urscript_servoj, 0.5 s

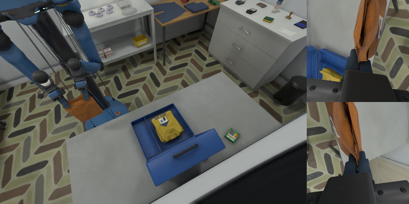R joints -28 -1 140 -6 -108 -67, 425 -57 1092, 49 15 -86, 87 -1 50, 8. L joints -24 -3 141 -3 -107 -71, 425 71 1093, 50 -16 -85, -86 1 -51, 8. Torso joints 769. Base. Camera 1126 290 1823, -52 18 -83, 43 90 -8
servoj([-0.4948, -0.0184, 2.4390, -0.1062, -1.8853, -1.1706]) # right
rq_move(234) # right
servoj([-0.4238, -0.0480, 2.4696, -0.0575, -1.8718, -1.2340]) # left
rq_move(233) # left
set_torso([0.769])
set_base([0.000, 0.000, 0.0000])

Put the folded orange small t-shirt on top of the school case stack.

servoj([-0.4978, -0.0122, 2.4324, -0.1083, -1.8882, -1.1686]) # right
rq_move(240) # right
servoj([-0.4142, -0.0462, 2.4670, -0.0494, -1.8728, -1.2387]) # left
rq_move(241) # left
set_base([0.050, 0.100, 0.0024])
